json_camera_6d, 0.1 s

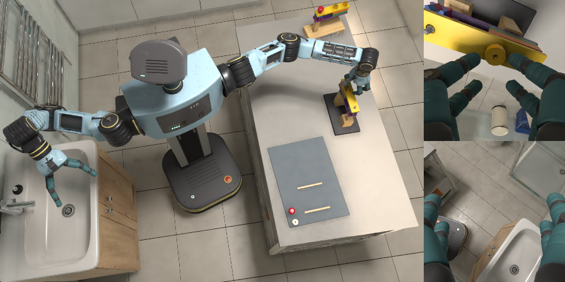R -418 137 1078, 49 74 46, -70 65 -31, 112, tips 19 -66 131, 19 66 131, -19 66 131, -19 -66 131. L 623 -238 1541, 15 32 94, -47 -81 35, 29, tips 18 23 131, 19 -23 131, -19 -23 131, -19 23 131. Base. Camera 2379, -7 -36 -93
{"right": {"position": [-0.418, 0.137, 1.078], "rotation": [0.527, 0.174, -0.832, -0.696, 0.650, -0.305], "gripper": 0.112, "thumb": [0.019, -0.066, 0.131], "index": [0.019, 0.066, 0.131], "middle": [-0.019, 0.066, 0.131], "ring": [-0.019, -0.066, 0.131]}, "left": {"position": [0.623, -0.238, 1.541], "rotation": [-0.872, 0.488, -0.031, -0.467, -0.811, 0.352], "gripper": 0.029, "thumb": [0.018, 0.023, 0.131], "index": [0.019, -0.023, 0.131], "middle": [-0.019, -0.023, 0.131], "ring": [-0.019, 0.023, 0.131]}, "base": [0.000, 0.000, 0.000]}

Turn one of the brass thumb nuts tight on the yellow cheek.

{"right": {"position": [-0.418, 0.137, 1.078], "rotation": [0.527, 0.174, -0.832, -0.696, 0.650, -0.305], "gripper": 0.112, "thumb": [0.019, -0.066, 0.131], "index": [0.019, 0.066, 0.131], "middle": [-0.019, 0.066, 0.131], "ring": [-0.019, -0.066, 0.131]}, "left": {"position": [0.615, -0.244, 1.543], "rotation": [-0.454, 0.866, -0.209, -0.884, -0.408, 0.229], "gripper": 0.030, "thumb": [0.018, 0.023, 0.130], "index": [0.019, -0.023, 0.132], "middle": [-0.019, -0.023, 0.131], "ring": [-0.019, 0.022, 0.132]}, "base": [0.000, 0.000, 0.000]}
